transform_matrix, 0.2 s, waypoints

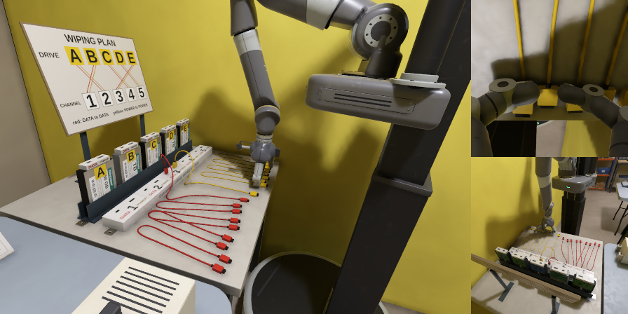R 333 8 7, 2 -6 -100, 35 -94 6, 18, tips 0 -23 158, 30 125 157, 0 19 160, -30 125 157. Base. Camera -53 755 454, 52 -76 -39, -80 -59 8
matrix: 0.938 0.346 0.021 0.333 0.347 -0.936 -0.056 0.008 0.000 0.060 -0.998 0.007; gripper: 0.018; thumb: 0.000 -0.023 0.158; index: 0.030 0.125 0.157; middle: 0.000 0.019 0.160; ring: -0.030 0.125 0.157
base: 0.000 0.000 0.000

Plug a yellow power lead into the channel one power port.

matrix: 0.938 0.347 0.022 0.333 0.348 -0.936 -0.058 0.008 0.000 0.062 -0.998 0.006; gripper: 0.003; thumb: 0.000 -0.021 0.157; index: 0.030 0.123 0.158; middle: 0.000 0.014 0.158; ring: -0.030 0.123 0.159
